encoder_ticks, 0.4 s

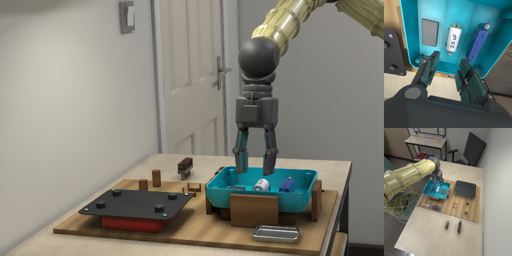R joints 128 23 63 115 -60 -59 -4, 600 80 981, 2 17 -99, -99 15 0, 46. Torso joints 528. Base. Camera 394 1362 1339, 25 -95 -20, -97 -25 -4
3508,2310,2766,3354,1370,1378,2002,46,528,0,0,2048

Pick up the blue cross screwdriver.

3606,2351,2657,3390,1389,1377,2313,46,528,0,0,2048
